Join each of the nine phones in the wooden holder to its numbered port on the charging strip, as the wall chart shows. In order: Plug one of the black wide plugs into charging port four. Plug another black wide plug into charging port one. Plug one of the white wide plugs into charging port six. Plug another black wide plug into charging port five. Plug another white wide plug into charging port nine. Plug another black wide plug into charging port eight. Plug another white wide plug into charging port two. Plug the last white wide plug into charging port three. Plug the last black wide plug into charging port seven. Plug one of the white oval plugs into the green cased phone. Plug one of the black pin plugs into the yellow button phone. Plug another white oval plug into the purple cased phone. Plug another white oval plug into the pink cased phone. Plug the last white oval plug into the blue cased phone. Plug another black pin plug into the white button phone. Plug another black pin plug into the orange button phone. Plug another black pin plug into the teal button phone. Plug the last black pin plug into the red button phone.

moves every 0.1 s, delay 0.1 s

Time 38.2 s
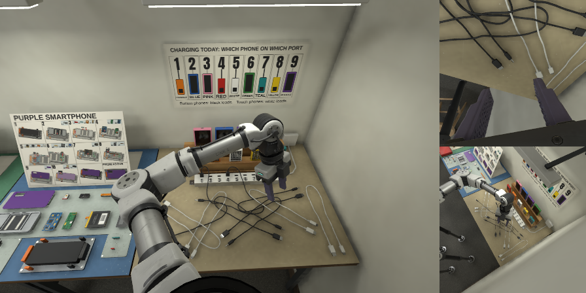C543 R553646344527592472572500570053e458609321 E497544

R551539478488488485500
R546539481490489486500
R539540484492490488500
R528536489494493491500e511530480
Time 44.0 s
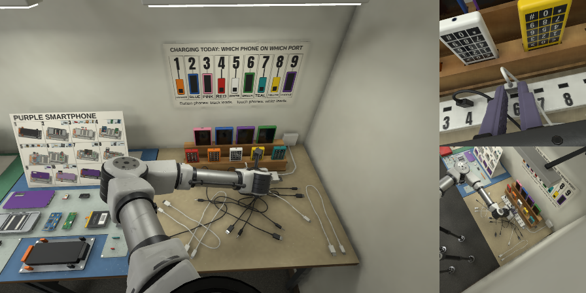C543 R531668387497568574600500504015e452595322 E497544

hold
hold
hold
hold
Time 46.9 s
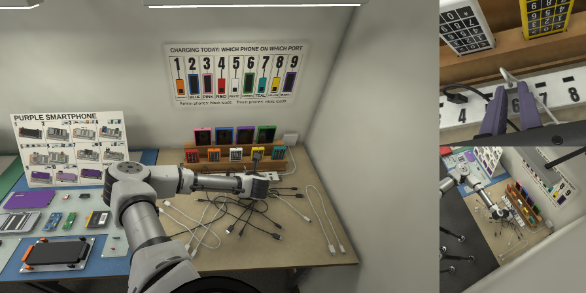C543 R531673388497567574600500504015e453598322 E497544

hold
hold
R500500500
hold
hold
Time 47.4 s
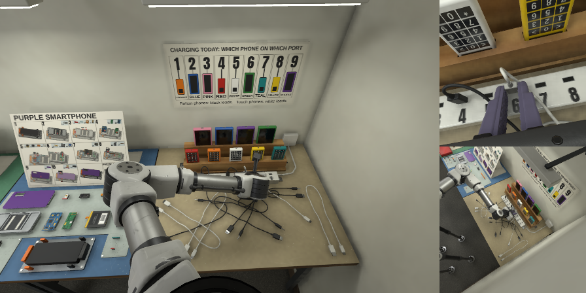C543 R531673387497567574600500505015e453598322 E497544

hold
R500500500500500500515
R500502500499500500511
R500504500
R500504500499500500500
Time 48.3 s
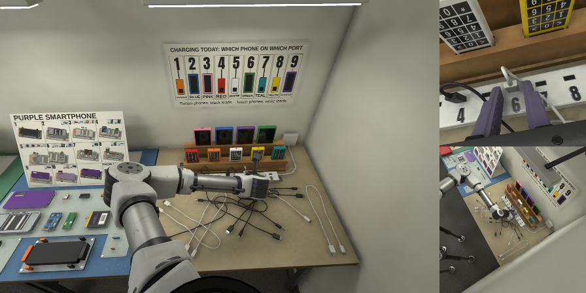C543 R531674387497568573600500504026e453598322 E497544

hold
R500499500
R500498500
R500496498
R500494495500500500505
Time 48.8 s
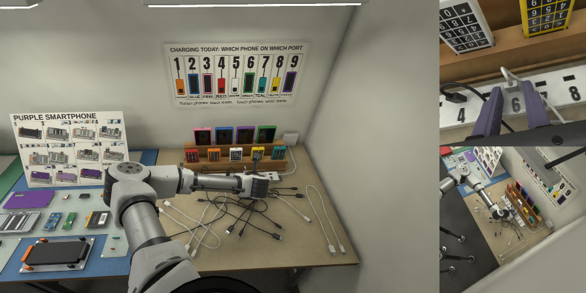C543 R531674387496568573600500504026e453598321 E497544

R500488489498501500500
R499482483496502500512e489484496
R498473476491506500500e485470494
R496466470485510500510e481456490
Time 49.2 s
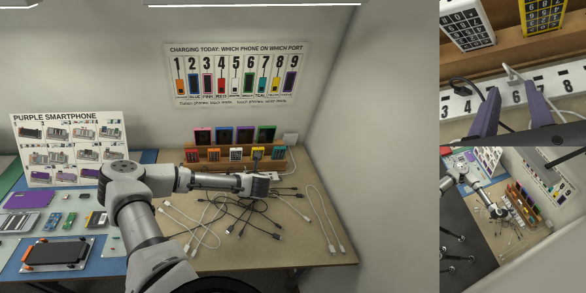C543 R531667381498572570600500502038e448591320 E497544

R493463466478514502500
R491465462471517504500
R490473461468519506500
R488482460467520508500
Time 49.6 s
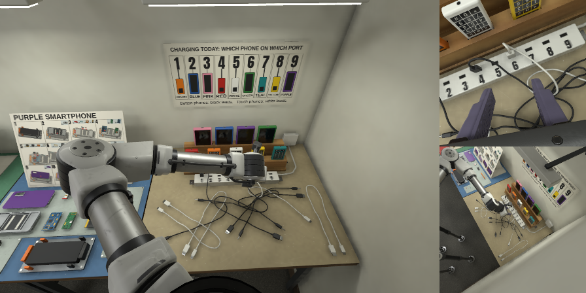C543 R527653367507591541598501481048e442568314 E497544

R487493460467520510500
R485504459467520512505
R483516457469520515500
R481527456471520517500e526509523
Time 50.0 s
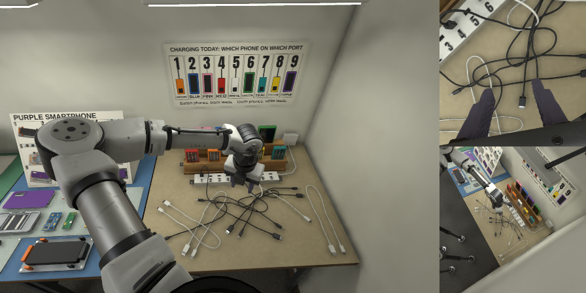C543 R522650352499600501590501456048e445563315 E497544

R482536461475518517497
R484540468480515516500
R489539478486510512500
R494533487492506508500
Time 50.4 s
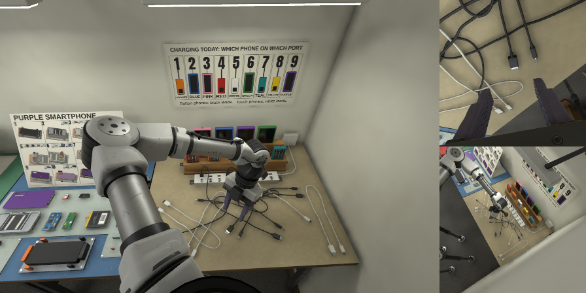C543 R514664335473591469575500434053e455570324 E497544

R498525494496503504500
R500516499e506507504
R500508501
hold
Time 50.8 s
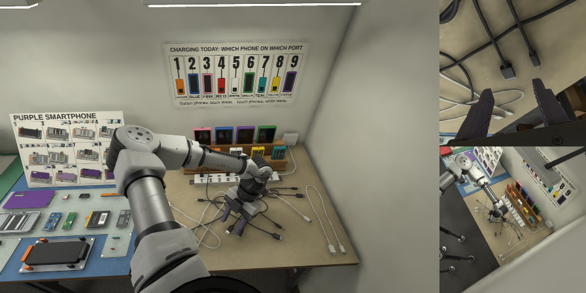C543 R513675332464586463571500430050e460578328 E497544

hold
hold
R500501500500500500477
R500503500500498500500
R500505500500496500500
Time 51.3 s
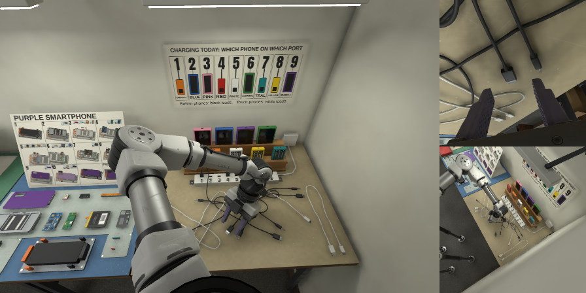C543 R513676332464586464571500430050e461579329 E497544

R499506500500496500500
R499506500500496500500
R500506501500496500500
R501505501
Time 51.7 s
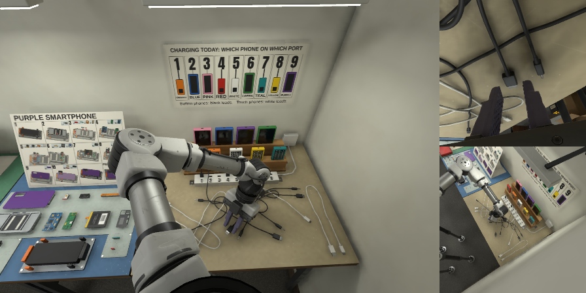C543 R513679332466586462575500434027e460581328 E497544

R501505501
R501506501
R501506501
R501506501
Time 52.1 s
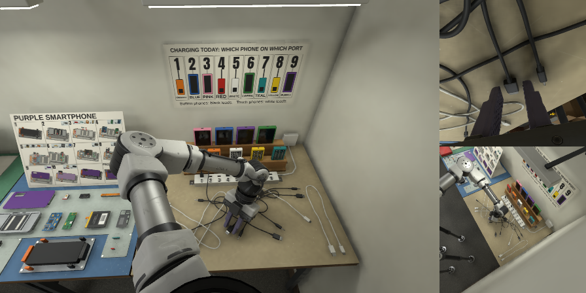C543 R513681332467586461576500435027e461583328 E497544

R501505501
R500500500
R500499500
hold
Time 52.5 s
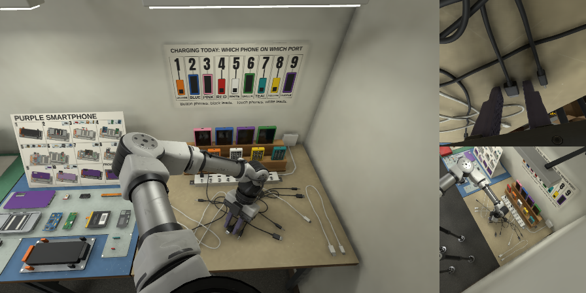C543 R513682333467586461576500435027e461583329 E497544

hold
hold
hold
R500499500500500500473
R500498500
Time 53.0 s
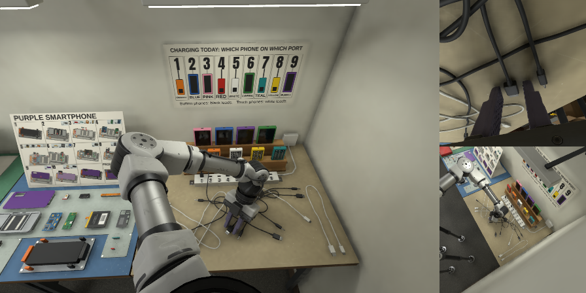C543 R513681332467586461576500435027e461583328 E497544

hold
hold
hold
hold
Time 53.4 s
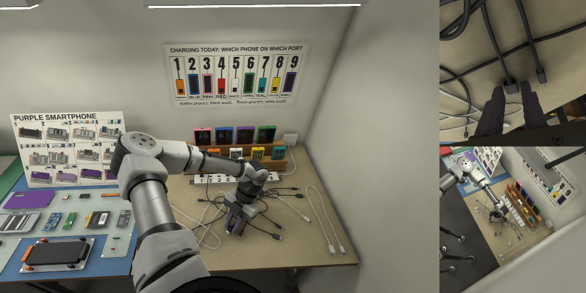C543 R513681333467586461576500435016e461583328 E497544

hold
hold
hold
R500502500
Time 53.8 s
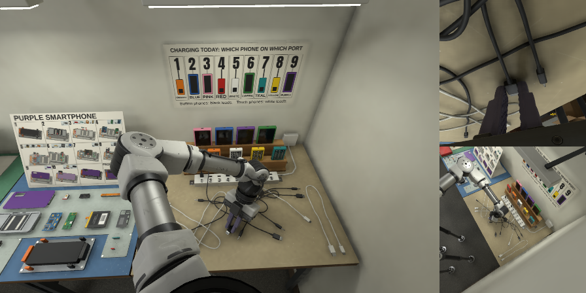C543 R513681332467586461576500435015e461583328 E497544

hold
hold
R500498500
R500492500
R500482501502499499500
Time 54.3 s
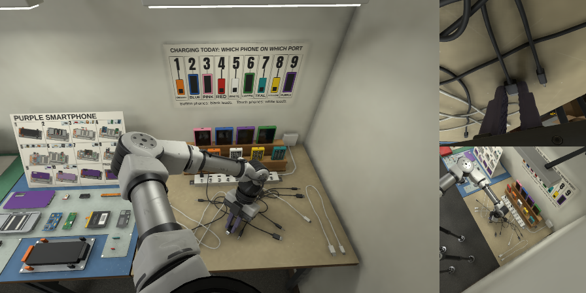C543 R513681333467586461576500435015e461583328 E497544

R501474504503498497500
R503464510508495494500e481473488
R505457516513492490500e475466481
R507454524519488487500
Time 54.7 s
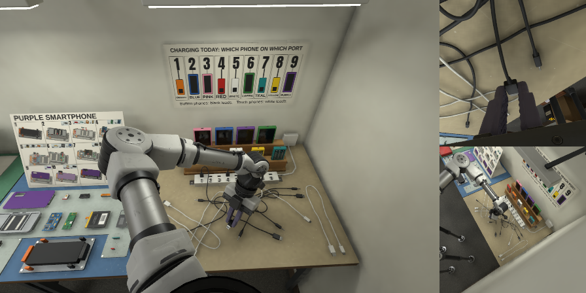C543 R514668335474591467580501440015e453572323 E497544

R508456530523486485500
R508463534527485484500
R508472536530484485500
R507482538532483486500
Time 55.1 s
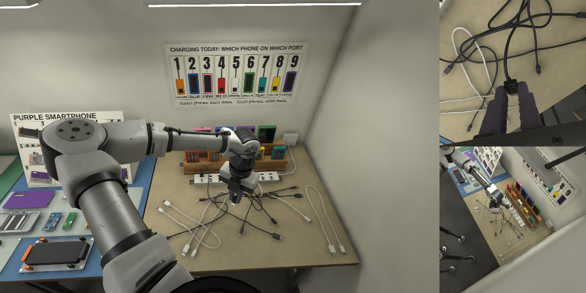C543 R517652347496600494589501455015e443563313 E497544

R507492540533483488500
R506504542533484491500
R505514543533484493500
R504524544533484495500
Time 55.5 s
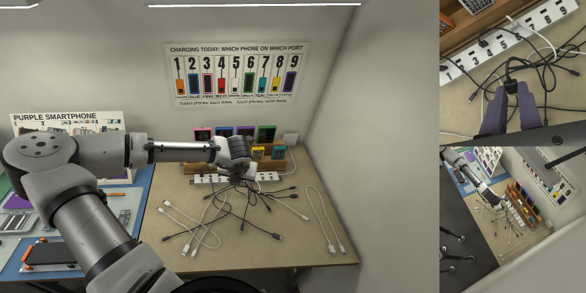C543 R520649366508589546598501481015e436571308 E497544

R504532543532485497500
R503534536526488498500e517563512
R502533528519491499500e519548510
R501527518511495501500
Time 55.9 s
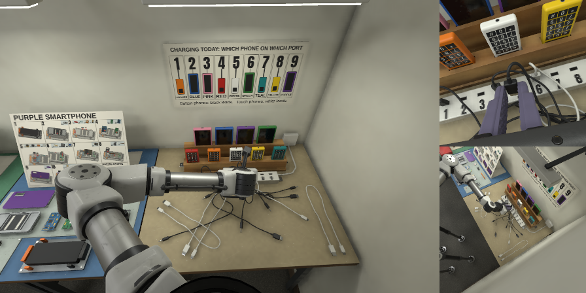C543 R521659381500566576600500500015e440591311 E497544

R501521510505498501500
R500514504
R500508501
R500504500
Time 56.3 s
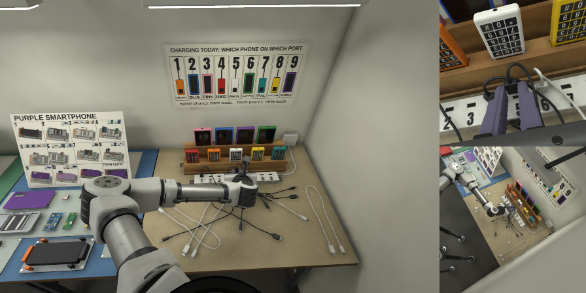C543 R522668386497557582600500505015e444601313 E497544

hold
hold
hold
hold
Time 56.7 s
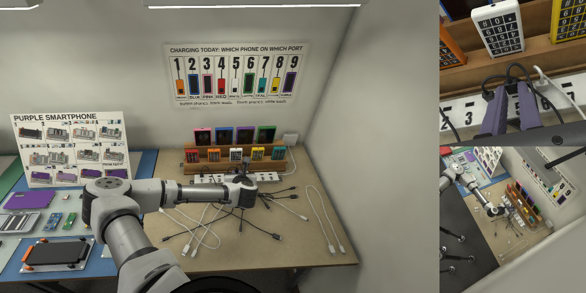C543 R522669386497557582600500504015e444601313 E497544

hold
R500500500501500500500
R500501500503500500500
R501502501504500500500
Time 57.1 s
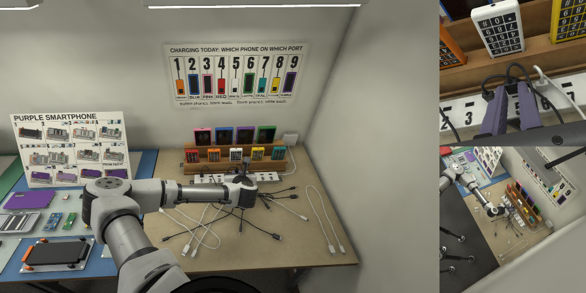C543 R522669386497557582600500504015e444602313 E497544

R501502501505500500500
R501502501505501500500
R500502501
R500502501502500500500
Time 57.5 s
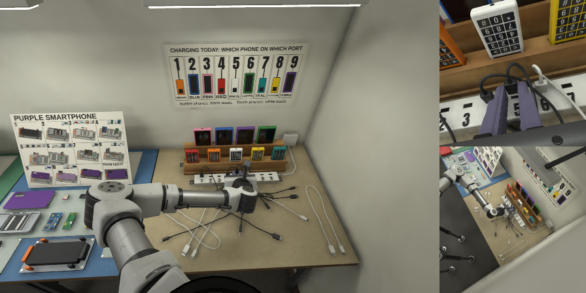C543 R522670387497551586600500504015e444605312 E497544

R500503500
R500504500e502499502
R500504500e502498502
R500504500e501501501
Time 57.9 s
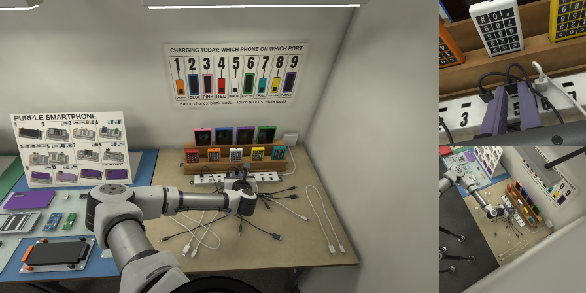C543 R522672387497550587600499504015e445605313 E497544

R500506500
R500507500
R500507500
R499508500
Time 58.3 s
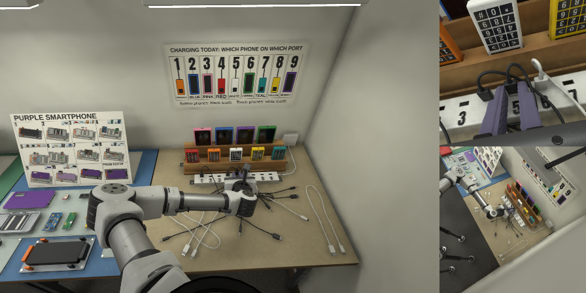C543 R522672387497549587600499504015e445606313 E497544

R499510500
R499510500
R500507500
R500500500499500500500
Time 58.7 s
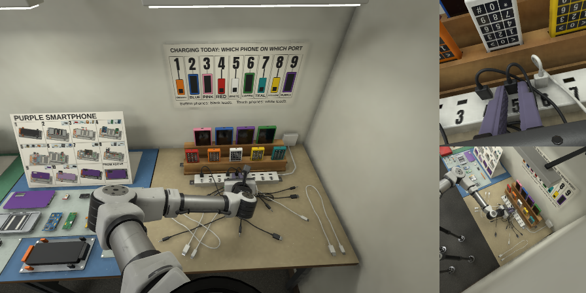C543 R522674387497548587600499504015e445607312 E497544

hold
hold
hold
hold
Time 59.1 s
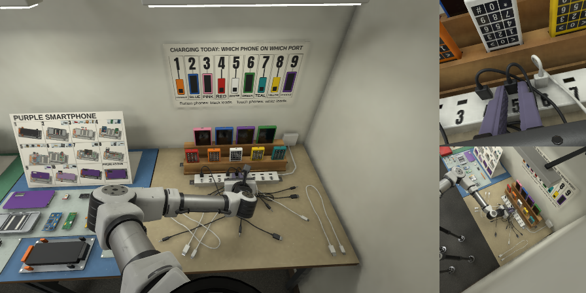C543 R522673387497549587600499504015e445607312 E497544

hold
R500502500499500500500
R500504500499500500514
R500504500499500500511
hold
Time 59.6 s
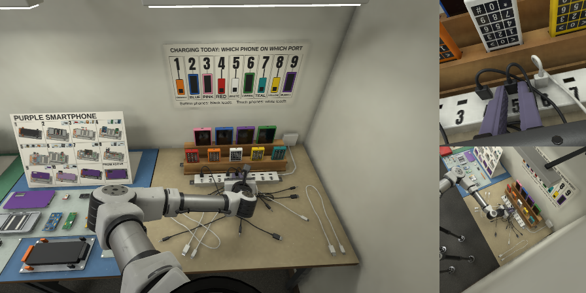C543 R522674387497549587600500504015e445607312 E497544

hold
hold
hold
hold
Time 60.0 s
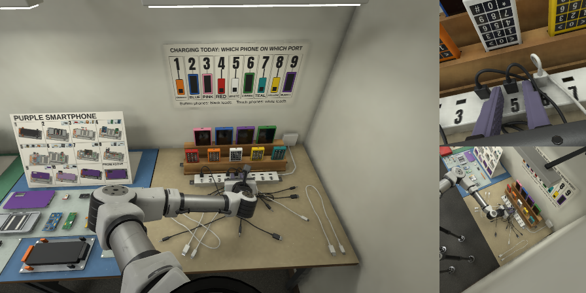C543 R522674387497550587600499503025e445607312 E497544

R499502500
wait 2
R499501501
R499500501
R499499500
R500497496
R500494492500500501505
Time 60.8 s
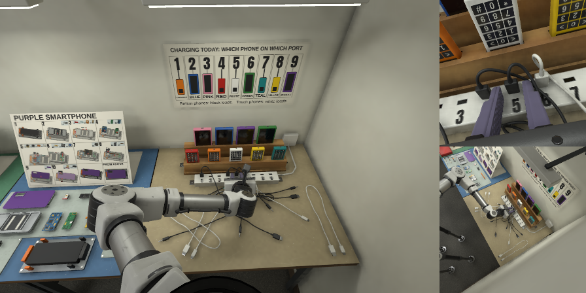C543 R522673387497550586600499504026e445607312 E497544

R502489486498500501500
R505483480496500500507e495488500
R510474475492500499500e496479504
R515466473487500499508
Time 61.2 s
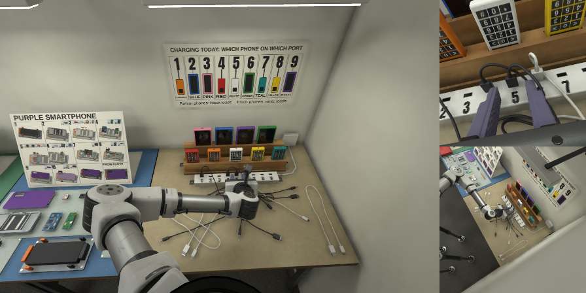C543 R523669381497553585600500504033e443604311 E497544

R521458473481500500500
R526453474477500499507e511469517
R529454472473499499500e518471521
R531459470471499499500e524476522
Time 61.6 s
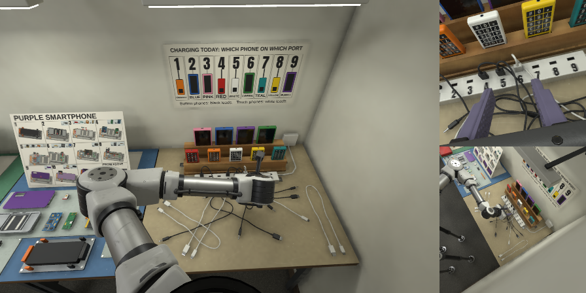C543 R531652370497572569600500504048e445593316 E497544

R535468466468500499500e530485524
R538477463465500498500e534493524
R541485459462500498500
R542492457461500498506
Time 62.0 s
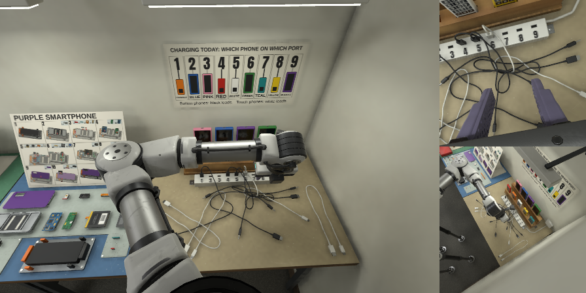C543 R544638356498595531600500504048e456586326 E497544

R542502457463500498500
R541512459465499498500
R540524461468499498496e539532508
R538533462471500499500
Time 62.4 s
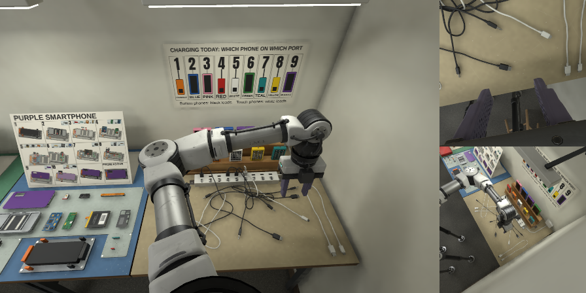C543 R564639336501596472600500505054e478598334 E497544

R537538463474500499500
R538539465476500498500
R538536471480499498500
R538533478484499499500
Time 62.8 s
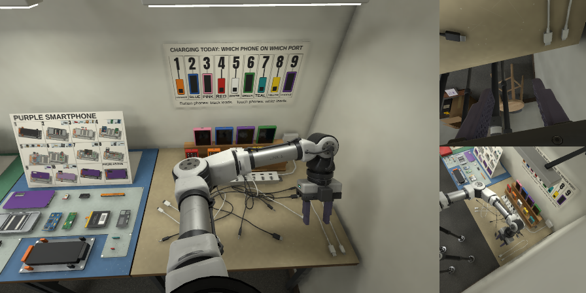C543 R578653323502581442600500504050e490610333 E497544

R535530486489500500500
R530528493495500500500e532510496
R521526498e522506496
R513523500500500499500e514506496
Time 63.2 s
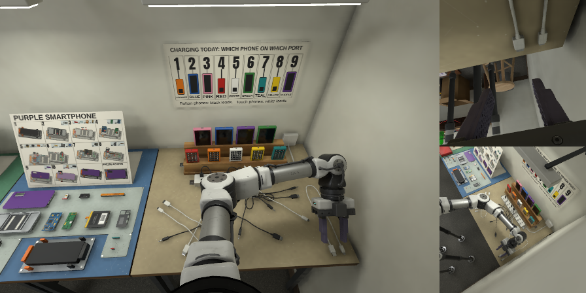C543 R594668316503570428600501504050e507620330 E497544

R506518500
R502513500
R500506501
hold
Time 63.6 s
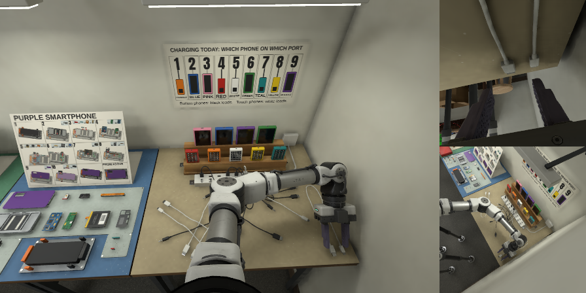C543 R596674316503570428600500504050e510622329 E497544

hold
R500500500
hold
R500501500500500500477
R500504501
R500506501501500500500
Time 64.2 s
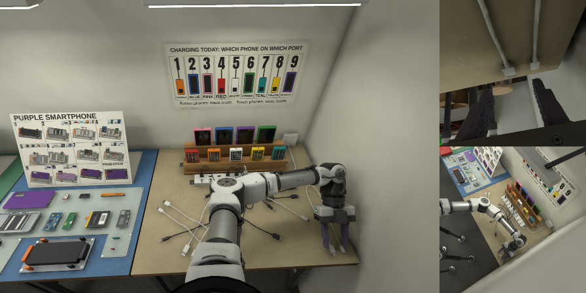C543 R596675316503570428600500504050e510622329 E497544

R500506501
R500506501501500500500
R500506500
R500506500
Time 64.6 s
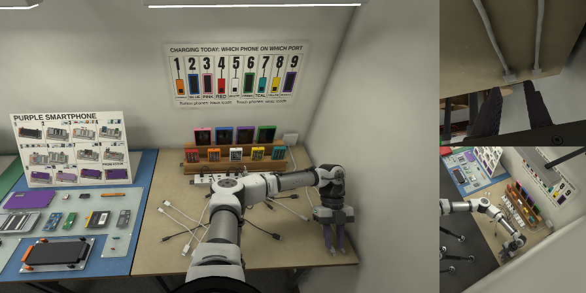C543 R596678316503571429600500505027e510623328 E497544

R500506500
R500506500
R500506500
R500505500
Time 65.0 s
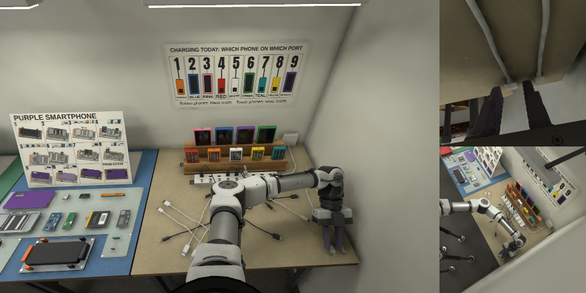C543 R596680316503571429600500504027e510624328 E497544

hold
hold
R500500500500500500474
hold
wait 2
